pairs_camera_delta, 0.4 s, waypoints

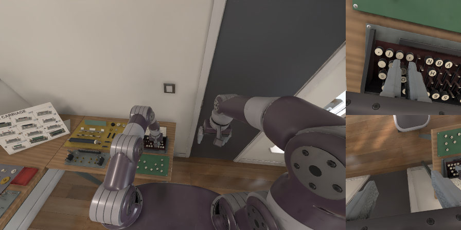R 172 117 555, 0 67 74, -100 -7 6, 94. L -124 228 976, 0 67 74, -100 -6 5, 14. Base. Camera 932, 0 -67 -74

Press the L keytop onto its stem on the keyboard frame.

R: position x=+0 y=+0 z=+0 rotation rx=-0.1 ry=+0.0 rz=+0.0 | L: position x=+0 y=+4 z=+4 grip=-4 | base forward=+0 left=+0 turn_left=+0.0
